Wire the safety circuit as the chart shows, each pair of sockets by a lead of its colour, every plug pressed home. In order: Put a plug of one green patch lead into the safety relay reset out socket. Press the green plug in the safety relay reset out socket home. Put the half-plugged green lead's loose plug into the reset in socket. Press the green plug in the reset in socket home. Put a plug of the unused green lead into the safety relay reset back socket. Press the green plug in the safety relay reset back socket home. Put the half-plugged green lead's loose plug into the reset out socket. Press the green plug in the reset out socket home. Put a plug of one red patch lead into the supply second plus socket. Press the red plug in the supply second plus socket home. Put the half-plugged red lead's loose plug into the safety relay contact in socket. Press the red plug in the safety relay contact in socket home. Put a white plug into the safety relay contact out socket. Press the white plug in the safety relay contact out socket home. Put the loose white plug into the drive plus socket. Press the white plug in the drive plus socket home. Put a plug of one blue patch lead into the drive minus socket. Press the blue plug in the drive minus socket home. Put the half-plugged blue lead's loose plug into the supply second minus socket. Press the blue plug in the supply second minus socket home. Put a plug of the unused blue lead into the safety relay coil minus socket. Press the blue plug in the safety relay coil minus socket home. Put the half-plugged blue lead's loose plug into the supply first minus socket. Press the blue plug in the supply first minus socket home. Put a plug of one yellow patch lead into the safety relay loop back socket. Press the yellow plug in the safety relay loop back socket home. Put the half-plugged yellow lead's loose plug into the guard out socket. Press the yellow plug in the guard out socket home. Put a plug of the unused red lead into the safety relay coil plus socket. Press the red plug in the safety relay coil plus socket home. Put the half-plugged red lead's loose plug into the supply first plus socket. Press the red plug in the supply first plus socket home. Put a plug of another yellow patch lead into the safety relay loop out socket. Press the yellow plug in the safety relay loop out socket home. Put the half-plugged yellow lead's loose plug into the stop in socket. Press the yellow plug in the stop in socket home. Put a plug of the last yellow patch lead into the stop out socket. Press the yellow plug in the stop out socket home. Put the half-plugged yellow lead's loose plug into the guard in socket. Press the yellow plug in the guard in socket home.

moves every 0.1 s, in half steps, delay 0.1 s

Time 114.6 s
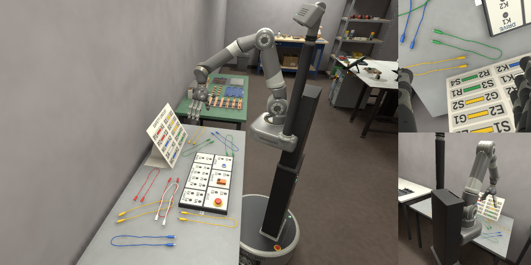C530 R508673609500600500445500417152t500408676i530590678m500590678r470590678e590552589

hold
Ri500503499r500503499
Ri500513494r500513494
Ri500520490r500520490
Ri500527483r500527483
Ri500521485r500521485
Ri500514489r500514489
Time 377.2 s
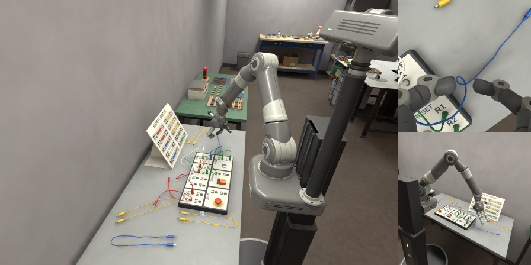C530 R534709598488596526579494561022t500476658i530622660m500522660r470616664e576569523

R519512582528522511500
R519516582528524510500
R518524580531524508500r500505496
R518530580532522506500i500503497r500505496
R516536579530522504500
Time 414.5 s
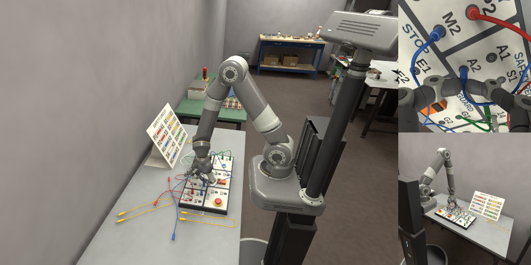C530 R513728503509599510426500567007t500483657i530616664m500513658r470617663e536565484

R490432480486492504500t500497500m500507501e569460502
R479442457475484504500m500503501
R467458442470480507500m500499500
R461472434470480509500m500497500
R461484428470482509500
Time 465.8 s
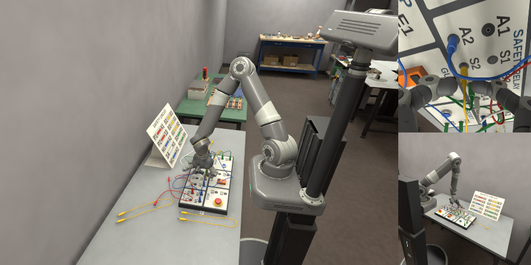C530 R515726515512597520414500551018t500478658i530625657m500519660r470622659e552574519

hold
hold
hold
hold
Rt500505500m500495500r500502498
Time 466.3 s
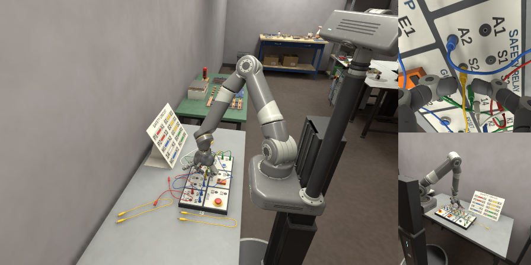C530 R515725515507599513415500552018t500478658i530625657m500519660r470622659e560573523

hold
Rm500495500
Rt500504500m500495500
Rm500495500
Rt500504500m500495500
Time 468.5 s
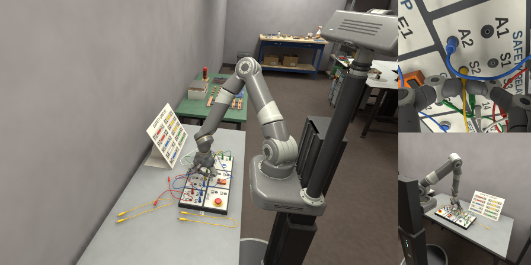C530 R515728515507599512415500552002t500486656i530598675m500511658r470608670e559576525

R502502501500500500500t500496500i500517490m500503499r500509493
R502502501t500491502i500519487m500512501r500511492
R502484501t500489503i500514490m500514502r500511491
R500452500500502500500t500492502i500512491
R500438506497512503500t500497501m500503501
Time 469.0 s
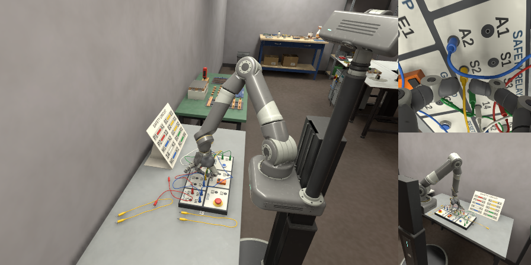C530 R515727516507599512415500552016t500479658i530618662m500519659r470620661e561575524

R504450518494524506500e559474493
R504466531491532508500m500499500
R506476538490536509500
R505482542490536509500
R507486542492536510500
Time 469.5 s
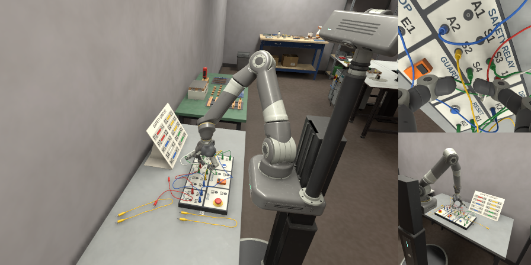C530 R516714521503600505429498570023t500476658i530623658m500522660r470624657e575567521

R508490545494536511500
R507490547496536511500
R508492545496534511500e542504508
R509494543496534513500
R508494545497536514500
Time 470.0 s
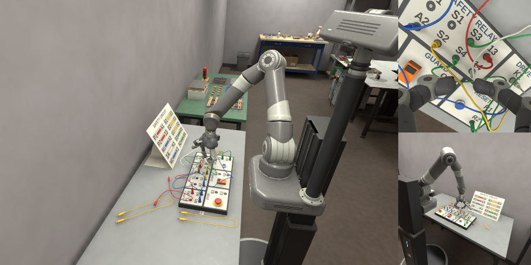C530 R518711535492600500460497592023t500476658i530623658m500522660r470624657e589568523

R506494544498536512500
R506496544500534513500
R508498545500534513500
R508498545500536513500
R508498545503536511500e510496495
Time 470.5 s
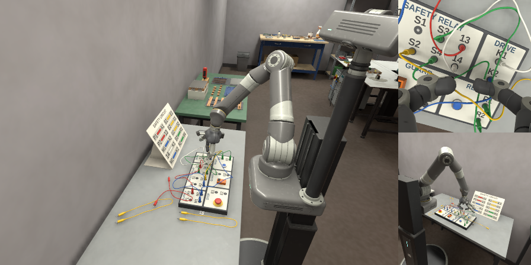C530 R519710546481598502491496600023t500476658i530623658m500522660r470624657e594568522

R507500542504534512500
R507500542504534512500
R508500545504536512500
R506500544507536511500
R507502542507534511500
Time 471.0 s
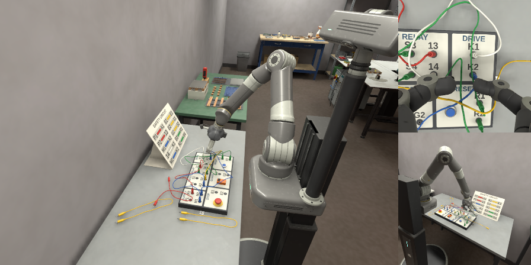C530 R521709559473595513526494596023t500476658i530623658m500522660r470624657e594566521

R507502542509534511500
R507502540509532510500
R504502533508528507500
R503502528507524504500
R503500528507522504500
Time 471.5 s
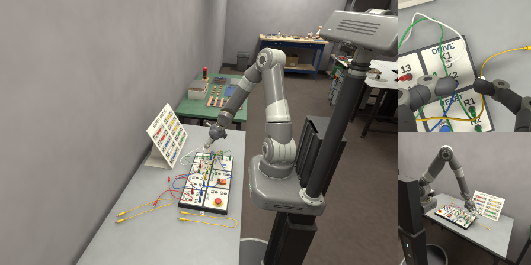C530 R523710571470591528555493583023t500476658i530623658m500522660r470624657e579562515

R504502531507524504500
R504504531509526505500
R503504535509528505500e430510481
R504506539511532506500e430516483
R507508542513536504500
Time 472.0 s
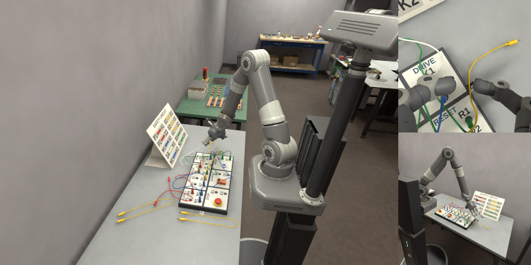C530 R524711580473587541574492567023t500476658i530623658m500522660r470624657e561563509

R505510542514536503500
R503512541514536503500
R504514544514536503500
R504516544512536502500
R503516541513534500500
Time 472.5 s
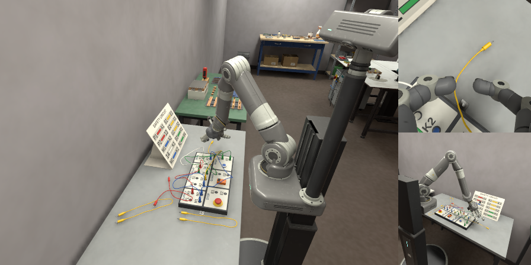C530 R526714594488580559594490533023t500476658i530623658m500522660r470624657e535574503

R504518539513536498500
R504522539515536499500
R502526539515536499500
R504528539514536496500
R503528535512534496500
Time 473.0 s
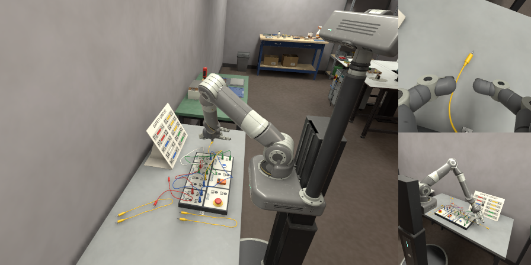C530 R527718605508573568599488502023t500476658i530623658m500522660r470624657e515591495

R501532530510532495500
R502536526511532493500e437648456
R501538522511532493500
R501536515511528493500
R500530506508522494500
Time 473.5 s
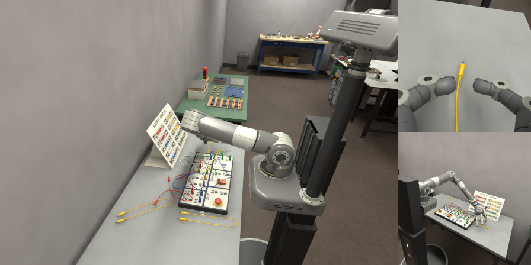C530 R528727614535564568593485467023t500476658i530623658m500522660r470624657e495634482

R499522502505514497500
R500510500503506499500
hold
hold
hold
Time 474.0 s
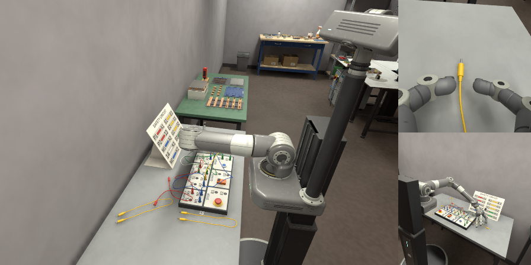C530 R528731614542561567589485458023t500476658i530623658m500522660r470624657e494643480

R508518513
R514532526e506536525
R516534528500498500500e508536528
R513528525e508522526
R509522518e508516522
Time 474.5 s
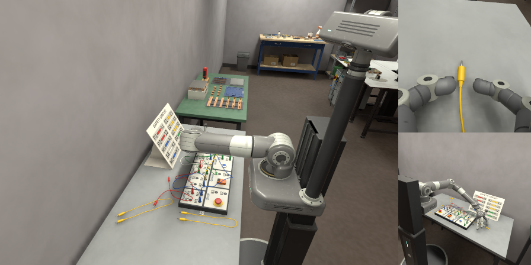C530 R530736619542561567589485458023t500476658i530623658m500522660r470624657e495649484

R506520513e506514515
R502514507e503510509
R502508501e501506503
R503506499e501504498
Rt500500499e500504500
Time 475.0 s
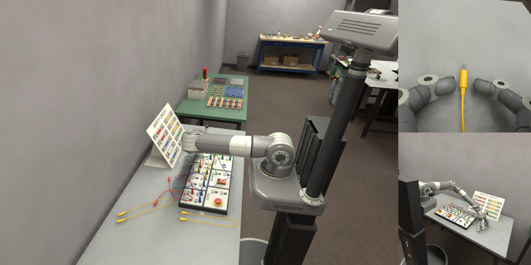C530 R531740622541561568590485459022t500476658i530623658m500522660r470624657e497652488

hold
R503506499
Rt500503501m500496500
Rt500504501m500495500
Rt500504501m500495500
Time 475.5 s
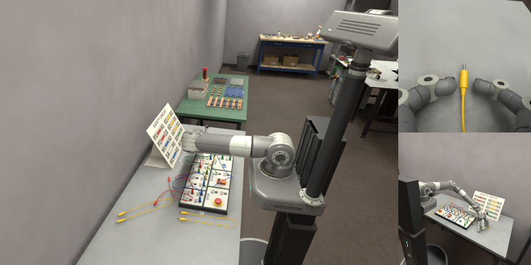C530 R531740622541561568590486459021t500477657i530623658m500521660r470624657e497652488

Rt500504500m500495500
Rt500504500m500495500
Rm500495500
Rt500504500m500495500
Rt500504500m500495500
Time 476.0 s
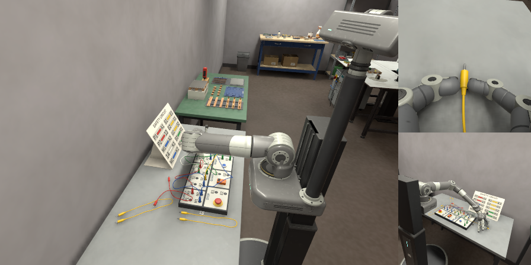C530 R531740622541561568590486459007t500482658i530623658m500513660r470624657e497652488

Rt500504500m500499500
Rt500503497i500501499m500492495r500499500
Rt500512492i500498502m500479485r500496503
Rt500519486i500494505m500468474r500493506
Rt500522485i500491507m500465471r500492506
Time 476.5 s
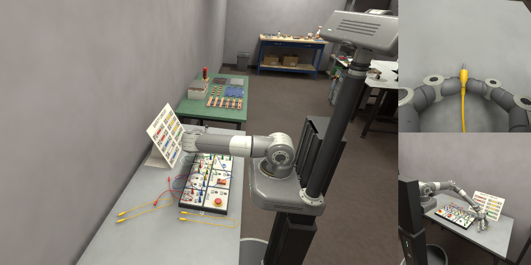C530 R531740622541561568590485459005t500483658i530622659m500511660r470623658e497652488

R503498499t500523484i500491507m500464470r500492506
R503490499i500494504r500492506
R500476500i500497502r500492506
R500462500r500492505
R500456500t500521485i500501499m500467474r500492505
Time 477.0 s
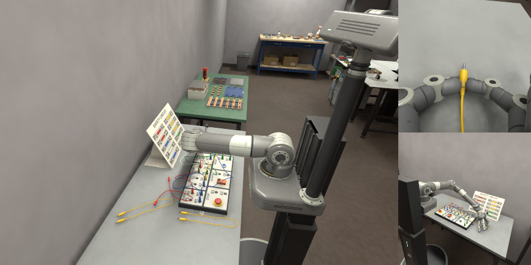C530 R532737622542561567590485459004t500484658i530606672m500511661r470613666e496648487

R500458500t500518488i500498501m500472479r500492505
R500474500t500515491i500498501m500476484r500492505
Rt500511493i500502499m500481487r500492505
Ri500505497r500491504
Ri500507496r500491504
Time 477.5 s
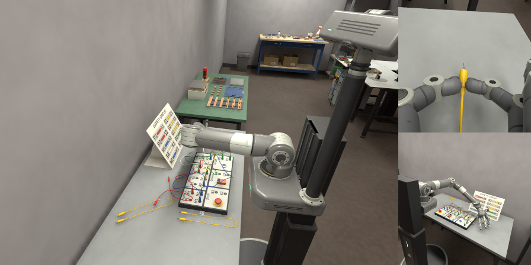C530 R532730622541561567590485459004t500483658i530601675m500511661r470601673e496644487

Ri500509494r500509495
Ri500509494r500521487
Ri500511492r500521487
Ri500512491r500517487
Ri500509492r500511491
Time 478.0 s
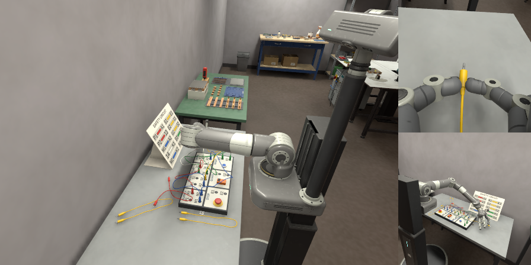C530 R532730622541561567590485459004t500483658i530613667m500511661r470613665e496644487

Ri500508493r500508494
Ri500508493
Rr500502499
hold
hold
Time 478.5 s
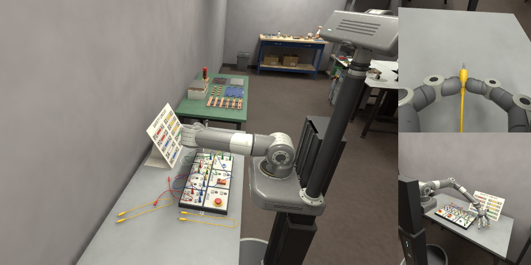C530 R532730622541561567590485459004t500483658i530623659m500511661r470626655e496644487

R501470496490498499500
R501438490477496499500
R505424479468496500500
R510426465465496499500e534368524
R510430451465496499500e540374513
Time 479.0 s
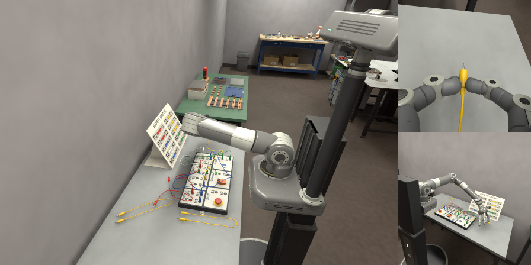C530 R532719619540570559591479464004t500483658i530625657m500511661r470625657e498626491

R512438441464494501500e542388506
R515446431462494500500e544402500
R517454425462494500500
R515462423463494502500
R516470421463494502500
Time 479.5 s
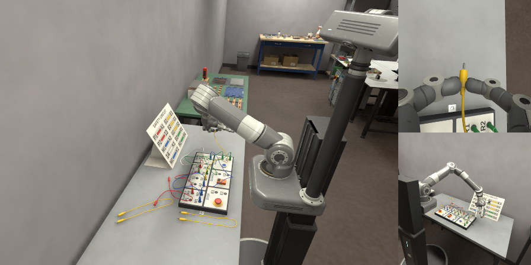C530 R535703602538586535592468479004t500483658i530625657m500511661r470625657e510596491

R517476417461494502500
R518480415461492504500
R516484415463492504500
R518488415463492504500
R518494415463492504500
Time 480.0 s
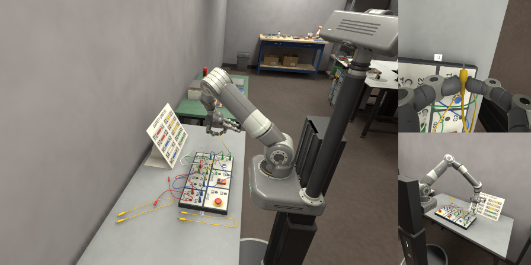C530 R540697578533594508594467497004t500483658i530625657m500511661r470625657e522579490

R516500415462492506500
R516504415462492506500
R518508415464494507500
R518512415463494509500
R516518415463492511500
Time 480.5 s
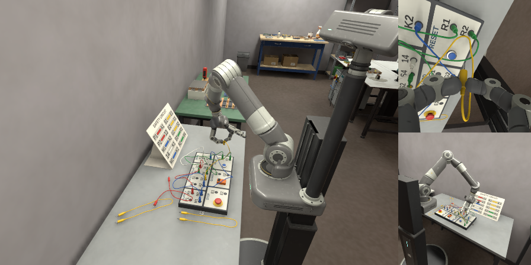C530 R544697554528594478596475515004t500483658i530625657m500511661r470625657e531571491

R517526417463492511500
R516534421463494511500
R513546430465494511500
R513560441466494512500
R508572463474496508500
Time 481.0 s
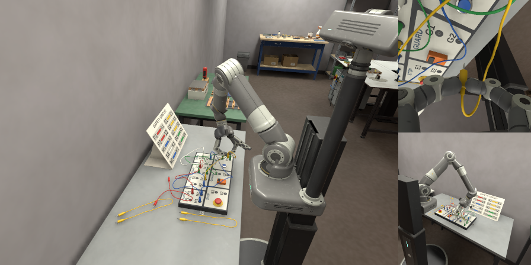C530 R549705531521584450596492528004t500483658i530625657m500511661r470625657e534574500

R505578485485498506500
R501568496492498504500
R501552498
R500528500
R500508500
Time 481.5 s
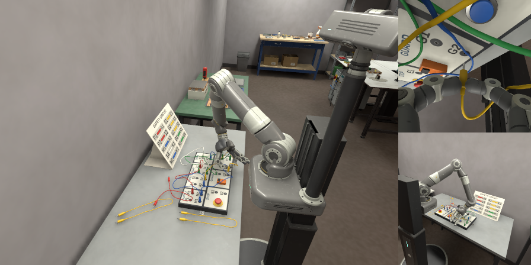C530 R550724526519576438595501531004t500483658i530625657m500511661r470625657e528590514

hold
hold
R498504499
R497508497502502501500
R499508497
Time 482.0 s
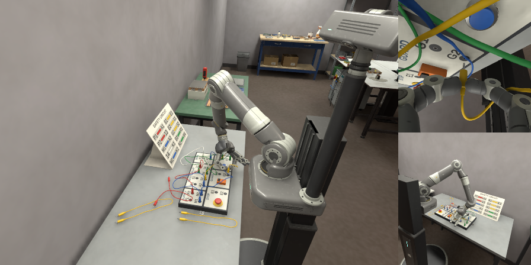C530 R550725526519577439595501531004t500483658i530625657m500511661r470625657e528590514

R500506500
R504504508
R510502514
R514500515
R512498515
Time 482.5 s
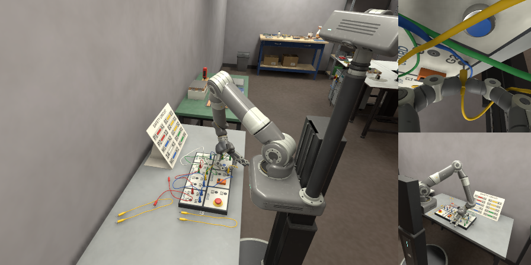C530 R550727527518577439595501530004t500483658i530625657m500511661r470625657e528591515

R503498503
R494496492
R490496486
R490498486
R492500491
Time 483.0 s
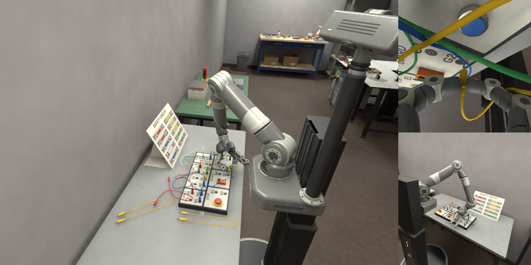C530 R551726527518577439595501530004t500483658i530625657m500511661r470625657e528590515

hold
R500498500
hold
hold
hold
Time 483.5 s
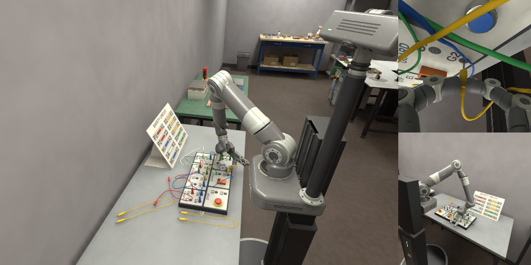C530 R550726526518577439595501530004t500483658i530625657m500511661r470625657e528590514

R500504500
R500508500499498497500
R506506506
R515502511
R522500516
R524498516
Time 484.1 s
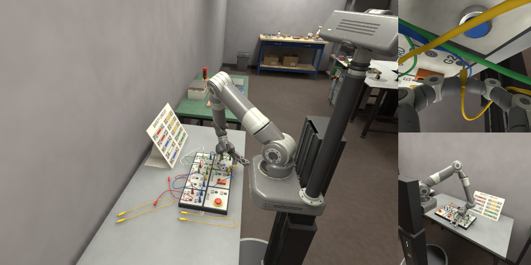C530 R552727528520577439595500531004t500483658i530625657m500511661r470625657e528592516

R522498516e516498516
R517500512
R498500499
R478498484
R468496475
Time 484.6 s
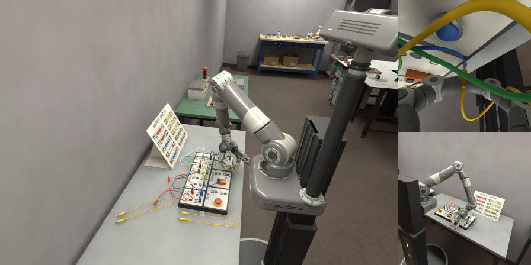C530 R556727531519577439595501531004t500483658i530625657m500511661r470625657e530592519

R472496478
R483498488
hold
hold
hold
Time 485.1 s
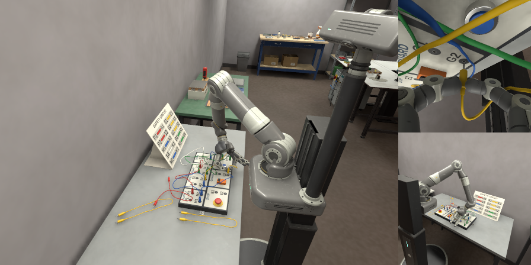C530 R550726526520577439595500531004t500483658i530625657m500511661r470625657e528590515

R500500500499500502500
R500504500
R500508500
R500510500
R500510500
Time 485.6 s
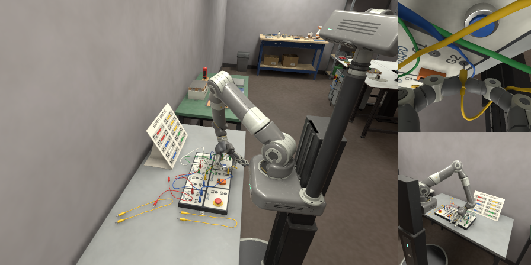C530 R550727526519577439595501531004t500483658i530625657m500511661r470625657e528591516

R500508500
hold
hold
R500508500
R500510500
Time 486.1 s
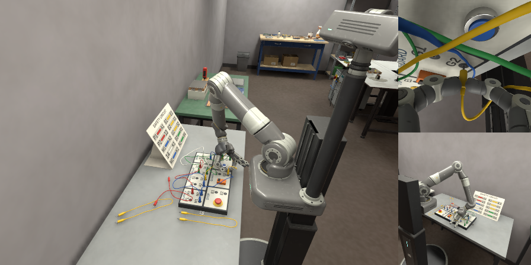C530 R550728526519577439595501531004t500483658i530625657m500511661r470625657e528592516

R500508500
hold
hold
Rt500499500i500499500m500502498r500499500
Rt500495500m500510499
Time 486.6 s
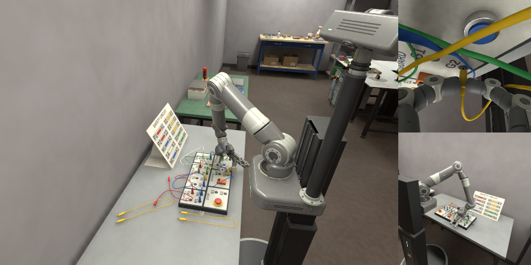C530 R550729526519577439595501531005t500483658i530625657m500511660r470624657e527593517

Rt500494500i500501499m500512499r500502499
Rt500495500i500505496m500508501r500503497
Rt500498500i500505496m500502501
Ri500502498m500498501
R500498500504500501500t500501500m500498500r500501499
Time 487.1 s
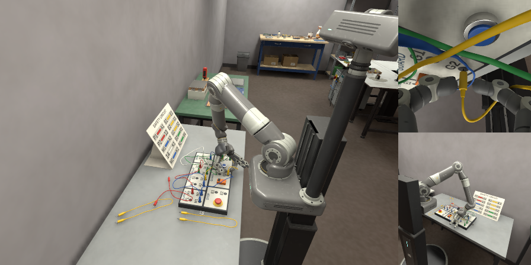C530 R550730526519577439595501531019t500478658i530625657m500521660r470624657e527593517

R501494498515500505500i500501499
R502488494527500509500
R503488492535500510500
R502490494537500510500
R500490494534500511500
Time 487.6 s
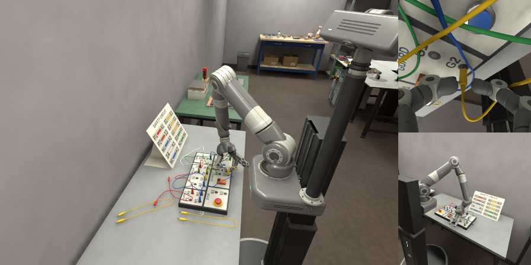C530 R550728526513589457595501531017t500479658i530623658m500519660r470625657e529583508

R502488494535500510500
R502490494535500510500
R501492492531500508500
R501494496520500504500
hold
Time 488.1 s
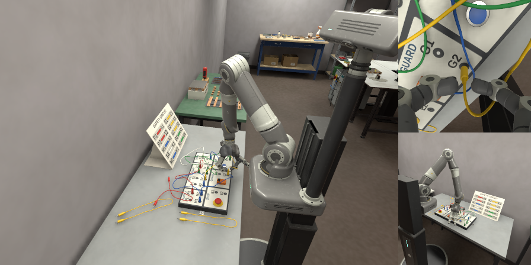C530 R550725525504599485595500532017t500479658i530623658m500519660r470625657e538568496

hold
hold
Rt500504500i500501499m500496500
Rm500495500
Rt500504500m500495500
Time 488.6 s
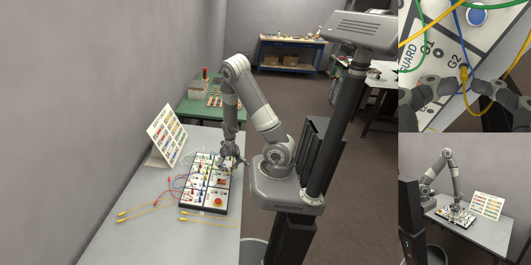C530 R550725525504599487595500531014t500481658i530623658m500517660r470625657e539567495

Rt500504500m500495500
Ri500502498m500495500
Rt500504500m500495500
Rt500504500m500495500
Rt500504500m500499500
Rt500503498i500502498m500494497r500499501
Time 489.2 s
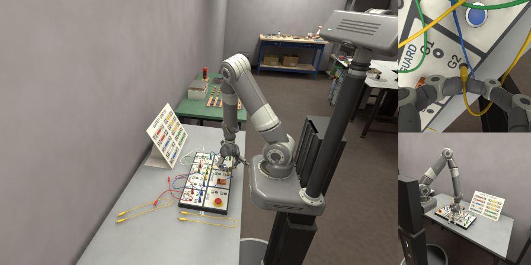C530 R550725525504599487595500531001t500486658i530622659m500510661r470625657e539567495

Ri500501499r500497503
R500502500i500500499r500495504
R500508500m500494497r500495504
R501514498i500501499
R501520498t500503498m500493497r500498502
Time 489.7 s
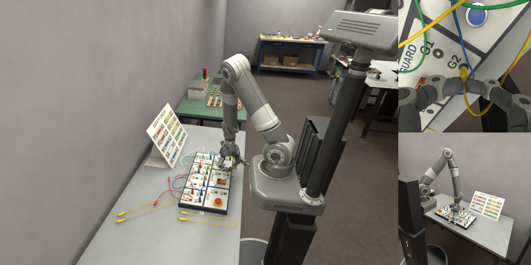C530 R550726525504599487595500531000t500486657i530618663m500510660r470620661e539567495

R500524500t500504499i500503497r500498502
R498528499t500505499i500503498m500492497r500497502
R500526500
R500526500t500506499i500503498m500489497r500498502
hold
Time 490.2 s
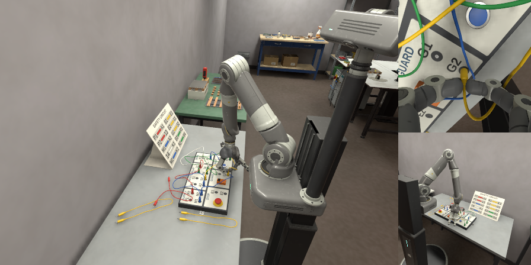C530 R550728525504599487595500531002t500486655i530619662m500511657r470616664e538568498

R502524501
Rt500507500i500499500m500487497r500499500
R500522500i500501499r500501499
R500512500t500503501i500504497m500493499r500503497
R500504500500500500500t500496503i500508494m500503502r500507495
